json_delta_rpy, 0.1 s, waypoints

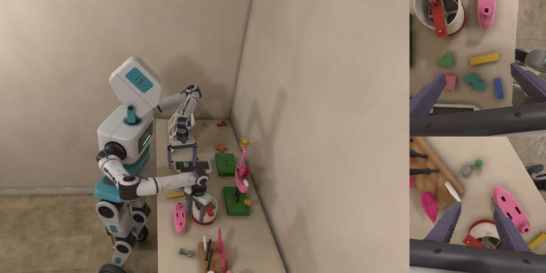R 510 -288 192, 0 0 -100, -90 43 0, 64. L 354 16 220, 11 -18 -98, -86 -50 0, 128. Base. Camera 650 -1255 1343, -12 81 -57, 97 22 11

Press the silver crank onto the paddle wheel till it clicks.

{"right": {"position": {"x": 3.6, "y": -60.7, "z": -60.0}, "rotation": {"roll": 0.2, "pitch": 0.1, "yaw": -26.3}}, "left": {"position": {"x": 0.4, "y": -0.1, "z": 0.2}, "rotation": {"roll": 0.0, "pitch": 0.0, "yaw": -0.1}}}
